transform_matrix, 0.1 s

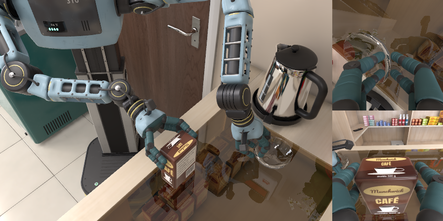R 504 324 126, 70 66 -26, 69 -73 0, 94, tips 19 -55 131, 19 55 131, -19 55 131, -19 -55 131. L 449 561 33, 11 41 -91, -23 -87 -42, 9, tips 19 12 131, 19 -12 131, -19 -13 131, -19 13 131. Camera 931 310 756, -67 -1 -75, 2 100 -3
right matrix: 0.189 0.688 0.700 0.504 0.180 -0.725 0.664 0.324 0.965 0.001 -0.261 0.126; gripper: 0.094; thumb: 0.019 -0.055 0.131; index: 0.019 0.055 0.131; middle: -0.019 0.055 0.131; ring: -0.019 -0.055 0.131
left matrix: 0.966 -0.234 0.110 0.449 -0.259 -0.874 0.411 0.561 0.000 -0.425 -0.905 0.033; gripper: 0.009; thumb: 0.019 0.012 0.131; index: 0.019 -0.012 0.131; middle: -0.019 -0.013 0.131; ring: -0.019 0.013 0.131

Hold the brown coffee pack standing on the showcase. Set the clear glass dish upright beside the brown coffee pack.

right matrix: 0.189 0.688 0.701 0.505 0.180 -0.726 0.664 0.324 0.965 0.001 -0.261 0.126; gripper: 0.090; thumb: 0.019 -0.056 0.131; index: 0.019 0.051 0.131; middle: -0.019 0.051 0.131; ring: -0.019 -0.051 0.131
left matrix: 0.966 -0.235 0.109 0.449 -0.259 -0.874 0.410 0.561 -0.001 -0.425 -0.905 0.033; gripper: 0.000; thumb: 0.019 0.007 0.131; index: 0.019 -0.006 0.131; middle: -0.019 -0.007 0.131; ring: -0.019 0.007 0.131
